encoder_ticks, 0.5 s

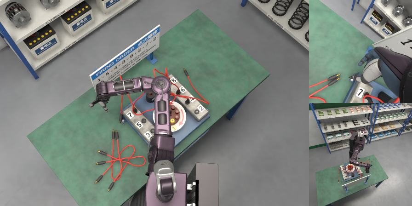R joints 25 96 -28 104 88 -81 66, 364 -437 176, -25 41 -88, 54 -69 -48, 15, tips 13 20 104, 13 58 105, 5 36 62, -8 34 55, -18 33 49. Torso joints 653. Base. Camera 94 153 1744, 1 -38 -93, -100 -6 1
2338,3139,1734,3236,3048,1127,2799,15,13,20,104,13,58,105,5,36,62,-8,34,55,-18,33,49,653,0,0,2048

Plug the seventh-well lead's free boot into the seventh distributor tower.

1795,3164,2122,3140,3092,1178,2723,15,13,20,104,13,58,105,5,36,62,-8,34,55,-18,33,49,652,0,0,2048
